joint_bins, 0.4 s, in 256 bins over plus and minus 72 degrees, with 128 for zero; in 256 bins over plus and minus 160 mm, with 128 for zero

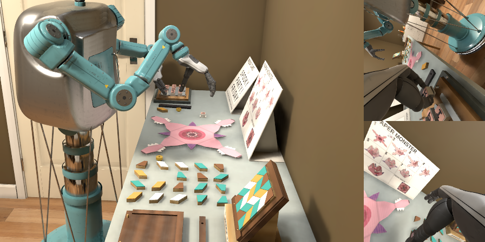R joints 47 -16 -41 98 -10 -112 39, 478 51 257, 0 0 -100, 100 0 0, 96, tips 15 -12 123, 21 106 124, 4 106 125. L joints -46 42 50 82 110 -77 -141, 184 578 56, 48 12 -87, -24 97 0, 9, tips 15 -30 124, 16 -64 125, 6 -45 63. Torso joints 362. Base. Camera 814 -1369 733, -25 89 -38, 96 27 3

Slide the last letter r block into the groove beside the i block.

128 128 128 128 128 128 128 255 128 128 128 128 128 128 128 128 128 129 127 127 127 127 129 128 0 128 128 128 128 128 128 128 128 128 128 128 128 128
